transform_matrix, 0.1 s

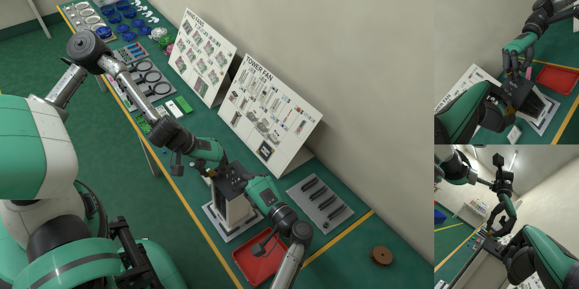R 481 -141 242, 0 72 -70, 0 70 72, 0, tips 21 44 80, 17 46 124, 6 43 75, -10 40 66, -22 39 59. L 436 -60 255, 1 1 -100, -92 39 -1, 16, tips 17 -30 124, 23 -60 125, 6 -61 126, -10 -40 62, -21 -40 56. Base. Camera 214 -474 985, 31 53 -79, 84 -55 -4
right matrix: -1.000 -0.004 0.004 0.481 0.000 0.699 0.715 -0.141 -0.005 0.715 -0.699 0.242; gripper: 0.000; thumb: 0.021 0.044 0.080; index: 0.017 0.046 0.124; middle: 0.006 0.043 0.075; ring: -0.010 0.040 0.066; little: -0.022 0.039 0.059
left matrix: -0.388 -0.922 0.009 0.436 -0.922 0.388 0.007 -0.060 -0.010 -0.006 -1.000 0.255; gripper: 0.016; thumb: 0.017 -0.030 0.124; index: 0.023 -0.060 0.125; middle: 0.006 -0.061 0.126; ring: -0.010 -0.040 0.062; little: -0.021 -0.040 0.056
base: 0.000 0.000 0.000

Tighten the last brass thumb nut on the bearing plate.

right matrix: -1.000 -0.001 0.002 0.482 0.001 0.703 0.711 -0.143 -0.002 0.711 -0.703 0.235; thumb: 0.021 0.044 0.081; index: 0.020 0.033 0.118
left matrix: -0.726 -0.687 0.010 0.441 -0.687 0.726 0.003 -0.061 -0.009 -0.005 -1.000 0.256; gripper: 0.001; thumb: 0.015 -0.045 0.120; index: 0.023 -0.055 0.123; middle: 0.006 -0.053 0.123; ring: -0.010 -0.040 0.060; little: -0.020 -0.041 0.054
